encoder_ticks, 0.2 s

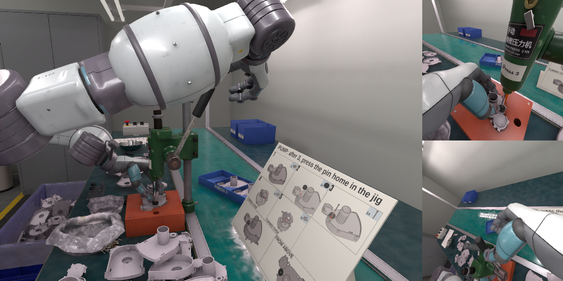R joints 134 29 -61 32 120 -93 27, 947 -225 1203, -45 79 -42, 88 31 -36, 56, tips 21 20 153, 30 96 155, 6 96 154. L joints 107 27 -79 116 24 -103 137, 770 -35 846, 45 -36 -82, -64 -76 -2, 22, tips 22 -33 153, 33 -75 154, 9 -76 153. Torso joints 283. Base. Camera 724 -904 1231, 26 94 -23, 96 -27 1
3571,2373,1351,2408,3410,989,2359,56,21,20,153,30,96,155,6,96,154,3261,2359,1152,3371,2322,876,3607,22,22,-33,153,33,-75,154,9,-76,153,283,0,0,2048

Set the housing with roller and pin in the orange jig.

3571,2374,1351,2410,3410,990,2360,56,22,20,153,30,96,154,6,96,155,3262,2361,1154,3374,2323,874,3607,23,21,-34,153,33,-76,154,9,-77,153,283,0,0,2048
